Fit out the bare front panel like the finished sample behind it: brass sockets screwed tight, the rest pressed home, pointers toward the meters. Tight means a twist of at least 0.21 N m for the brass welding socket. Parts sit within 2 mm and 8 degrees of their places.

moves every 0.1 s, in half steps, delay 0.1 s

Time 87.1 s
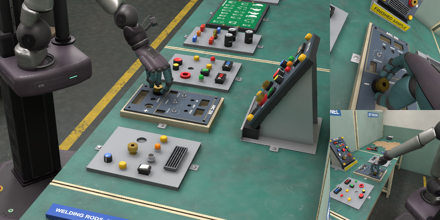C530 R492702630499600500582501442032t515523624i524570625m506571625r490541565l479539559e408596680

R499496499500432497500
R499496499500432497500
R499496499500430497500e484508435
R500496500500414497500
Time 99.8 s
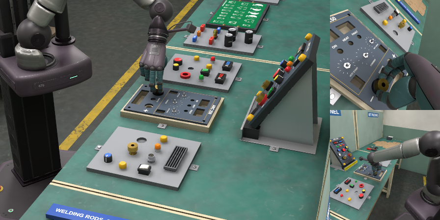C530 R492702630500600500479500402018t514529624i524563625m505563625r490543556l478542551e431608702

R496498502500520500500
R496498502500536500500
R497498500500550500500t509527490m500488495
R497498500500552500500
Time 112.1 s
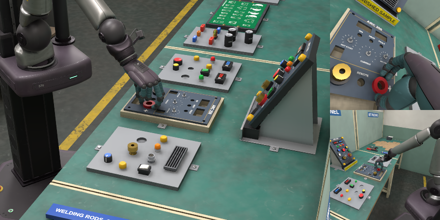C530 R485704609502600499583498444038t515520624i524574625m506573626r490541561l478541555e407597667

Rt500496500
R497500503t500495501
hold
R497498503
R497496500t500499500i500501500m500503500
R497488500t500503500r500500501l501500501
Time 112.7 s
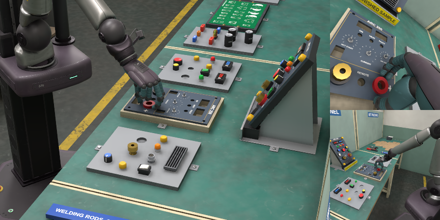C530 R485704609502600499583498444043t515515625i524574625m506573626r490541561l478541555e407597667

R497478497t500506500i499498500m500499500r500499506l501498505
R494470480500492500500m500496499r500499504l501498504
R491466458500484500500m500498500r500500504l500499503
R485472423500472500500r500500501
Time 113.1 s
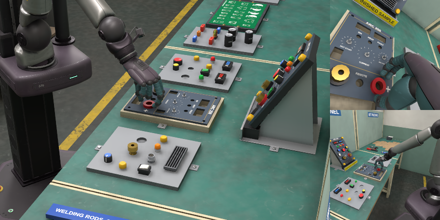C530 R485702609502600499583498445038t515520625i524573625m506573625r490540565l479539559e406597667

R481482396500464500500e488520417
R477492379500460500500
R476496369500458500500
R474498368500458500500
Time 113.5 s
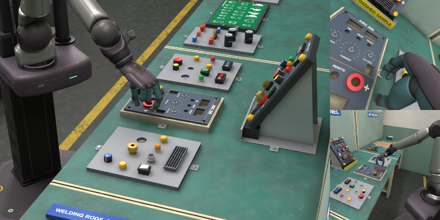C530 R482699592501600499592499462037t515521625i523572625m506573626r490540566l479539559e404601652

R474498365500456500500
R473498366500456500500
R476498369500458500500
R476498383500462500500
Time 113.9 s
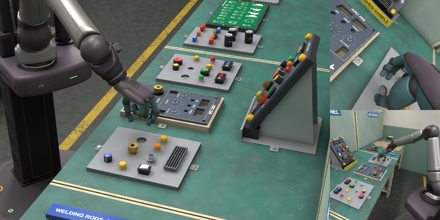C530 R479698571500600500599500485037t515521625i523572625m506573626r490540566l479539559e404611633

R479500400500468500500
R483500425500476500500
R488502449500484500500
R494502472500490500500
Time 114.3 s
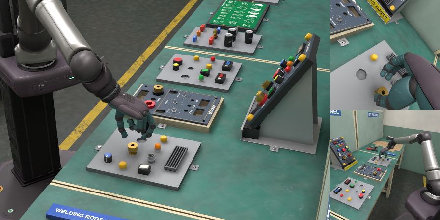C530 R476698556500600500600500501037t515521625i523572625m506573626r490540566l479539559e404619623

hold
hold
hold
R497498500
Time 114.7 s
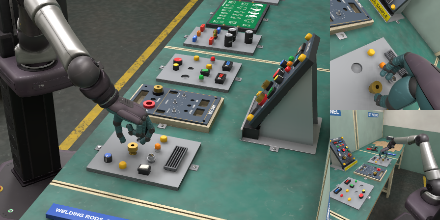C530 R475699552500600500600500506036t515521625i523572625m506573626r490540566l479539559e405623620

hold
R499500501
R499512501
R499524504t500502500m500499500
R497532503t500506499i500497500m500497499r500500499
R497530503t500505500i500495500m500495500r499500500
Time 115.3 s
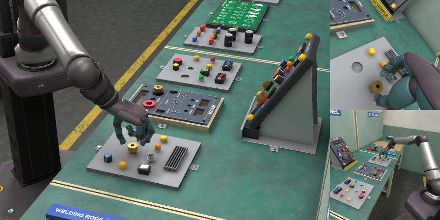C530 R475701552500600500600500506035t515522625i523572625m506572626r490540566l479539559e405623619

R499522501t500505500m500495500r500500501
R499514501t500503500i500495500m500495500r500500501
Rt500504500i500495500m500495500
R499504501t500504500i500495500m500495500
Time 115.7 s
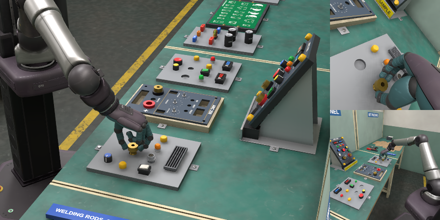C530 R475705553500600500600500506025t515527625i523567625m506567625r490540566l479539559e405624619

Rt500499500i500501500m500498500
Rt501507498i500497499m500498499r500500499
Rt501514496i499494498m500495497r500500497l501500497
hold
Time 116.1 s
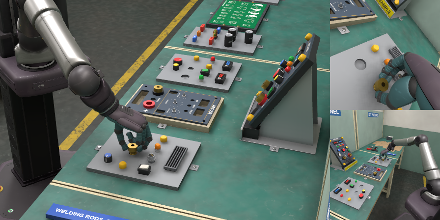C530 R475705553500600500600500506022t515528624i524565625m506564625r490540566l479539559e405624619

R499494501i499493498r500500497
R499486501t501512497r500500497l501500497
R500468503500496500500r500500497
R500452508500490500500r500500497
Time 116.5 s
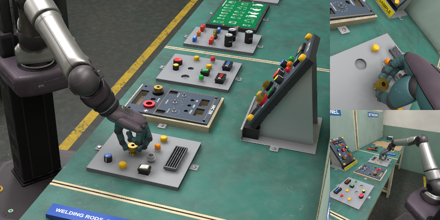C530 R475705553500600500600500506020t515529624i524565625m506564625r490540562l479539556e405624619

R505442535500476500500r500500497l500500498
R510444565500460500500m500494498l500500498
R516456596500446500500t502515496i499493498r500501497l500501498
R520472616500438500500t502516496i499492498m499493498
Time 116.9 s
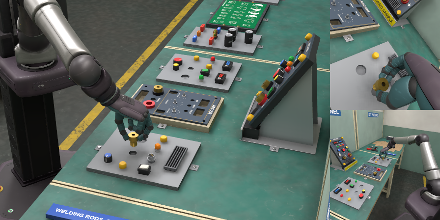C530 R476696558500600500598500520020t515529624i524565625m507564625r490540559l479539553e404621622

R520486627500434500500t502517495i499491498l500501499
R520494630500432500500m499492497r499501499l500501499
R521496631500432500500m500492497
R521498631500432500500
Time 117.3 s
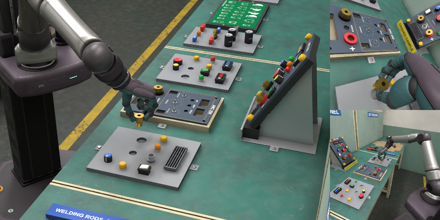C530 R480694578500600499585500553020t515530624i524565626m506564625r490541557l479541551e404617626

R521498631500432500500i498491497r500502499l500501500
R520498630501434501500
R517498618503440500500e525488523
R514500599503450500500
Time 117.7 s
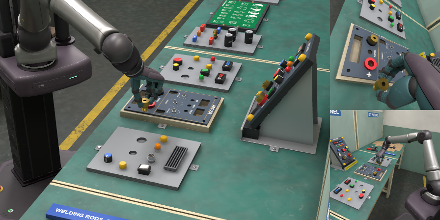C530 R483694599500600499560501580020t515529624i524565625m506564625r490543556l478542551e407615630

R509506566501466499500
R505514538
R500514517500492500500
hold
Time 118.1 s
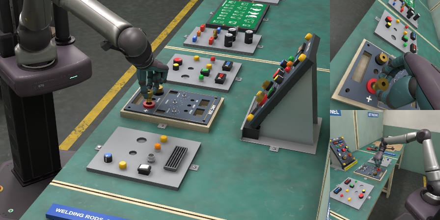C530 R485695609500600500544500590020t515529624i524565625m506564625r490543556l478542551e409614631

hold
hold
R497498500
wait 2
R497498497504500498500
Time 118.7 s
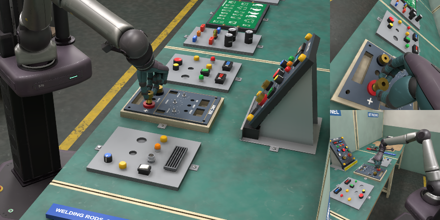C530 R485696610500600500543500590020t515529624i524565625m506564625r490543556l478542551e410614631

R497500497506500497500
R497502497
R497504500
R497504500
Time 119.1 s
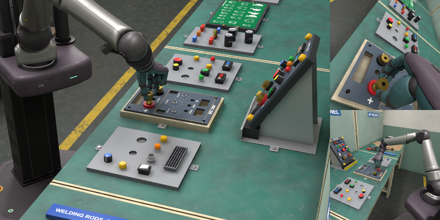C530 R485697609501600502543498590020t515529624i524565625m506564625r490543556l478542551e409615630

R499506501
R499508501
R499510501
hold
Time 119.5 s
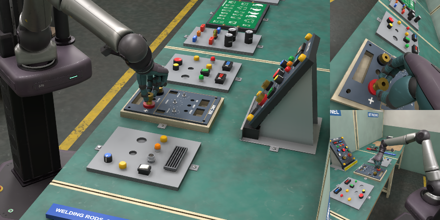C530 R485698609501600502543497590020t515529624i524565625m506564625r490543556l478542551e409615630

R497504500
hold
hold
hold
R497504500t502519494i498489497m500491497
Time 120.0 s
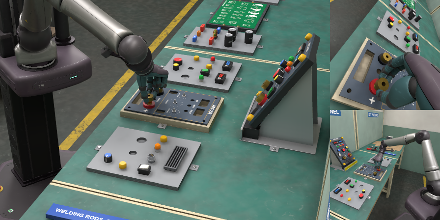C530 R485699609501600502543497590020t515529624i524565625m506564625r490543556l478542551e410616629

R499510501t503521493i498488496m500490496
R499514501
R499514501500504500500
R497508500500522500500t502522493
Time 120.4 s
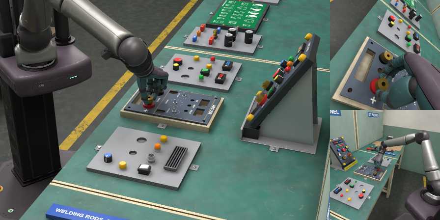C530 R485701609501600502543497590019t516530624i524565625m507564625r490543556l478542551e410616629

R496504499500548500500
R497502500500582500500
R497502500500610500500
R496502502500628497500
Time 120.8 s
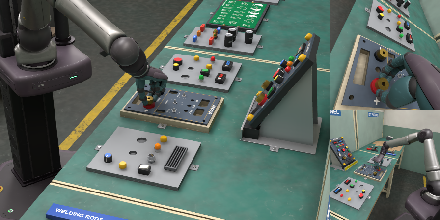C530 R485702609502600502572498569019t515530624i524564625m507563625r490543556l478542551e405610634

R496502502500636497500
R496502502499638499500
R496502502500636500500
R496502502499618499500
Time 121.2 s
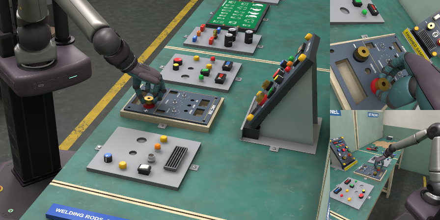C530 R485702610502600500599498512019t515529624i524564625m507563625r490543556l478542551e400602646

R496502502499598499500
R497502500499582499500
R497502500499574499500
R499502501499568499500e541494575
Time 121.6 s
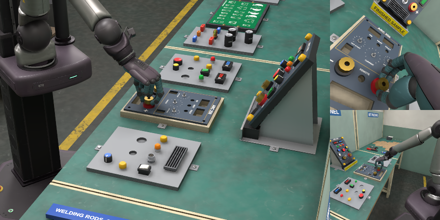C530 R485702610502600499591498459019t515530624i524564625m507563625r490543556l478542551e402597661

R499502501499564499500
R499502501499562499500e550504575
R499502501499560499500
R499502501499564499500e558514575
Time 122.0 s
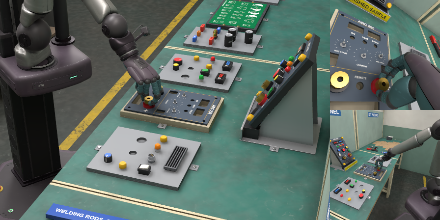C530 R485702610502600498571498430019t514530624i524564625m507563625r490543556l478542551e409597673

R499502501500574500500t504522492
R500502500499584501500
R500500500497598500500e593546594
R500500500497614500500
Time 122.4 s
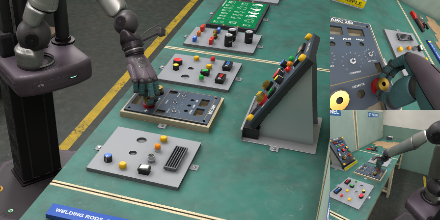C530 R485702610501600499532499405019t515530624i524564625m507563625r490543556l478542551e422601689

R500500500497626500500
R500500500497634500500
R501500501497638500500
R501500501499640501500
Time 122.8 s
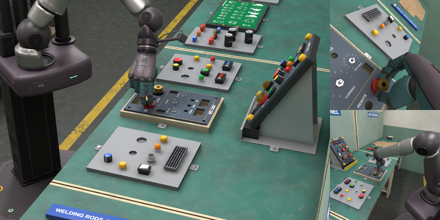C530 R485702610500600498463498407019t514529624i524563625m507563625r490543556l478542551e440613698

R503500500499640501500
R503500500500640503500t506523493
R501500499501630501500
R500500500501612501500
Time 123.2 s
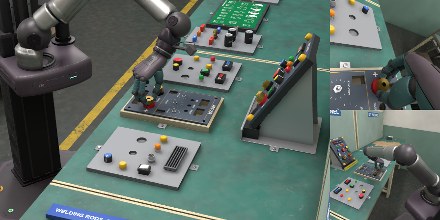C530 R485702610498600498409497458019t514529624i524564625m506564625r490543556l478542551e456628691

R500500500501584501500
R500500500501550501500
hold
hold
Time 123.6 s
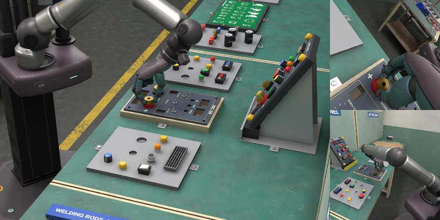C530 R485702610497600500400497493019t515530624i524564625m506564625r490543556l478542551e460634683

hold
hold
R497498500500502497500t505518494i498490497m499491496
R496498499500498494500t502507498i499496499m500497499
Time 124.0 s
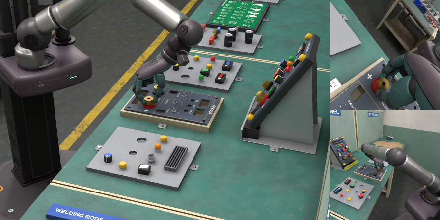C530 R485702610497600500400497494019t515530624i524564625m506564625r490543556l478542551e460634682

R496496499501478493500t500499500i500501500m500501500
R496496499500450494500t500497500i500503500m501503500
R496498499500418497500t500496500i500505500m500505500
R497498500500390500500t500495500i500506500m500506500r500499502l500500502
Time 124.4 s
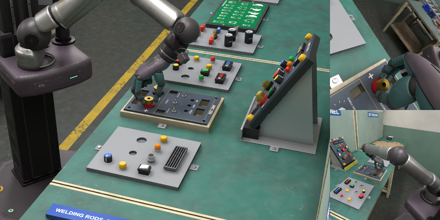C530 R485702609501600500404501473026t515526624i524568625m507567625r490543556l478542551e457629687

R496498502499374501500t500496500i500503500r500498506l501498505
R497498503499364501500m500502500r500499504l500499503
R497498503499362501500t500499500l501498505
R497498503499360501500r500498504
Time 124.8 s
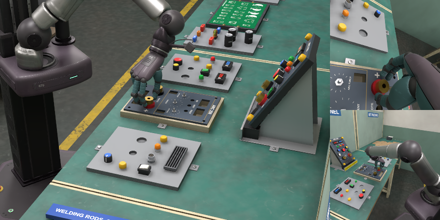C530 R485702609500600500444500417034t515522624i524571625m506571625r490541561l478540555e444617696

R499500504500360500500
R499500504499362499500l500500502
R499500504499374499500r500500502
R499498504499386499500
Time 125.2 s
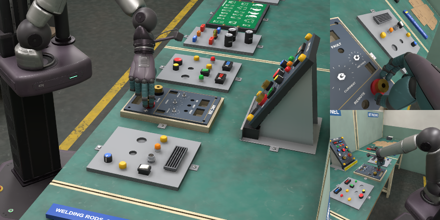C530 R485702609500600501506501400034t515522624i524571625m506571625r490539564l479539559e431606694

R500496503499398499500r500501501
R499494501499410499500r500501501e422470420
R499494499497418497500
R499494499497424497500e440488426
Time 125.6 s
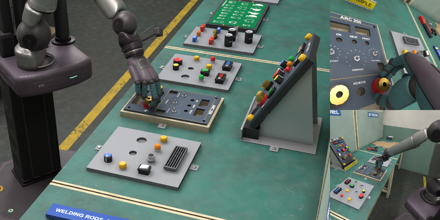C530 R485702610499600501558502419034t515522624i524571625m506571625r490540566l478539559e416598681

R497494497499426499500e447494428
R497494497500426497500
R499494499500426497500
R499496499500426497500
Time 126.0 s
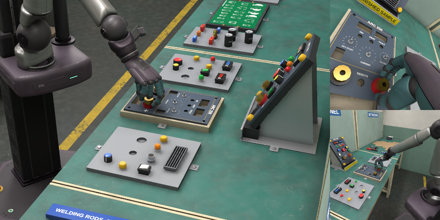C530 R485702610499600500588501453034t515522624i524571625m506571625r490540566l478539559e406597666

R499496501500412497500e474514423
R499496501500394497500
R500496500500376497500
R499496499500366497500
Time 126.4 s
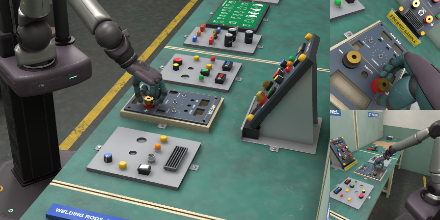C530 R485702610499600500600501504034t515522624i524571625m506571625r490540566l478539559e403600653

R497496497501362499500
R496498499501362499500t500501500i500499500m500499500
R493500499500374500500t500505500i500495500m500495500
R493502499501392501500
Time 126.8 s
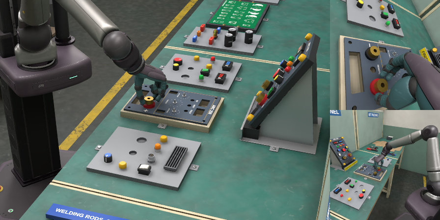C530 R486701610500600499577500564033t515523624i524570625m506571625r490540566l478539559e405607640

R494502500501424501500t500504500i500495500m500495500
R497502500501456501500t500504500i500495500m500495500
R497500500500494500500t500504500i500500499m500495500
R497500500500530500500t501500500i500499500m500499500
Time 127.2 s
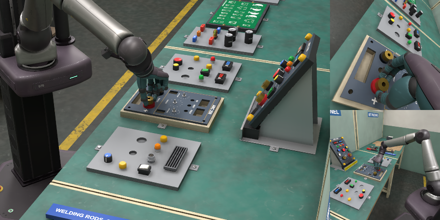C530 R485702610500600500545500589022t515527625i524565626m506564626r490540566l478539559e411615631

R497500500500568500500t501509498i499495499m500497498r500500499
R497500500500600500500t502516495i499490498m500493497r500500497l501500497e465446563
R497498500500620500500
R497498500500632500500t502517495m499492497r500500497
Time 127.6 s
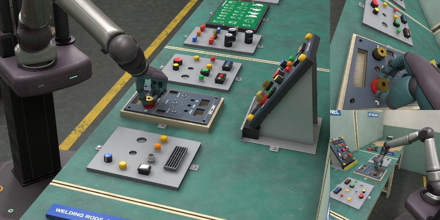C530 R485702610500600500574500567020t515529624i524564625m507564625r490540564l479539558e407610635

R497498500499636499500t502518495i498491497r500500497l500500498
R497498500499638499500t503520494i498490497m499491497r500500497l500500498
R497498500499626499500t503523493i498489497r500500497l500501498
R497498500499608499500t503523492m500491496r500500497l501501498
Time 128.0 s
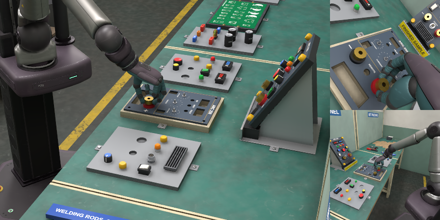C530 R485702610499600500600501491019t514529624i524563625m506563625r490540560l479540555e403599655

R497498500499590499500l500501498
R497498500499580499500r500501498l500501498
R497498500499574499500
R499498501499572499500e544500575
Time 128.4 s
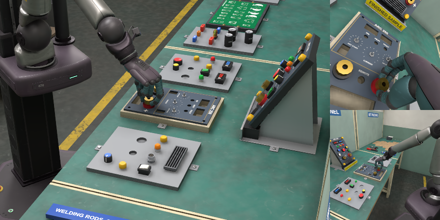C530 R485702610499600500585501447019t515529624i524564626m506563625r490541558l479541552e407597668

R500498500499572499500i498488496m500490496r499501499l500501499
R500498500499574499500e553510572
R500498500499578499500
R499498499499584499500r500501499
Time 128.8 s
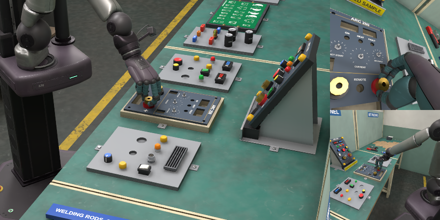C530 R485702610500600501558501418019t514529624i524563625m506563625r490542557l478542551e415598679

R499498499499592499500
R499498499497606500500
R499498499499622501500e606564574
R499496499499632501500
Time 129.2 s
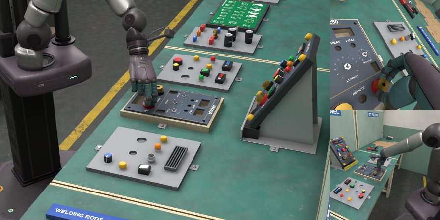C530 R485702610500600500507500400019t514529624i524563625m506563625r490542556l478542551e428605693

R500496500500638500500
R500498500500640500500t505523493m500491497r500501499
R499498501500640500500
R499498501500640500500
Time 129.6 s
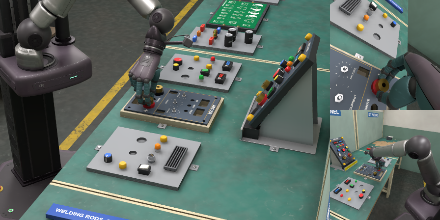C530 R485702610501600500444500417019t513528624i524562625m506563625r490543556l478542551e442614697

R500498500501636501500t506524492i498490497m499491496
R500498500503620500500
R500498500503598500500
R497498500503564500500
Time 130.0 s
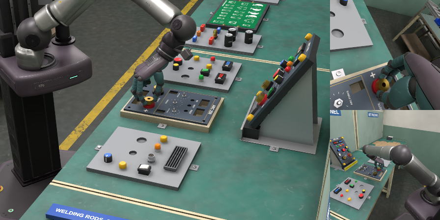C530 R485702610500600498402500479019t513529624i524563625m506563625r490543556l478542551e457630686

hold
hold
hold
hold
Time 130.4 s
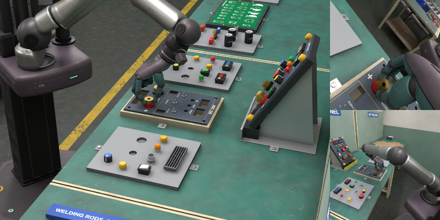C530 R485702610499600499400499494019t514529624i524563626m506563625r490543556l478542551e459632683

hold
Rt503512497i499494498m500495498
R499496499501498499500t499500500i500499500m500499500
R497496500501478499500t500498500i500502500m500502500
R497496500503452500500t500496500i500504500m500504500
R497498500503418500500t501494500i500508500m500507500r500499502l500499501
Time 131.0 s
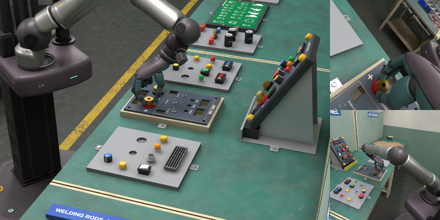C530 R485702610500600499401500484025t514526624i524565626m506566626r490543556l478542551e458630685

R499498501503392500500t501495500i500506500m500506500r500496503l501498505
R499498501500374500500t501498500r500499505l500499503
R497500503500366500500r500499503l501498505
R497500503500362500500t501501500m501500500r500501505l500499504
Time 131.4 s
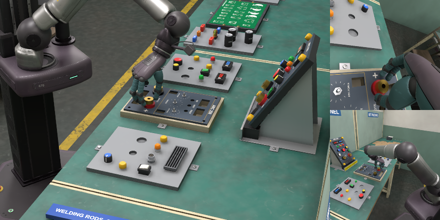C530 R485701609501600500429500429034t514522624i524571626m506571626r490541560l478540555e448619694

R499502504501360501500
R499502504499360501500r500501503
R499502504499362501500r500500502l501500501
R499500504499376499500
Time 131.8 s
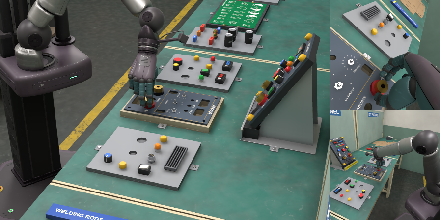C530 R485702609500600501488501401034t515522624i524571626m507571626r490541564l478539558e435609695

R499500504499388499500
R499498504499400499500r500499501l500500501
R499496501499412499500e422470417
R497494500500420497500e432480421
